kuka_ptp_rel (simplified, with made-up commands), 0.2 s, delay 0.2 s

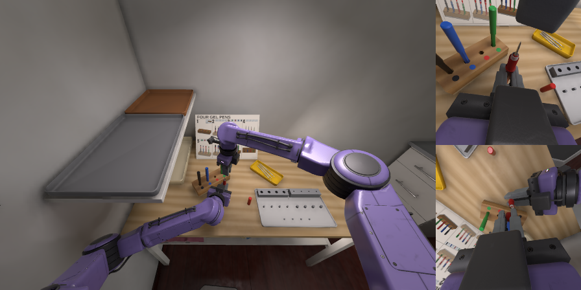R joints 101 12 76 74 -46 -99 -155, 548 -4 985, 0 -1 -100, -91 42 -1, 11. L joints 33 26 113 108 -32 74 -137, 545 3 872, 84 -22 -50, -25 -97 0, 11. Torso joints 767. Base. Camera 134 7 1492, 76 5 -65, 7 -100 0

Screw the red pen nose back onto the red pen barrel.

R: PTP_REL {A1 0.09, A2 -0.05, A3 -0.13, A4 0.18, A5 -0.01, A6 0.16, A7 0.13}
R: GRIP(0.0)
L: PTP_REL {A1 -0.04, A2 0.09, A3 0.01, A4 0.12, A5 -0.03, A6 0.00, A7 0.03}
L: GRIP(0.0)
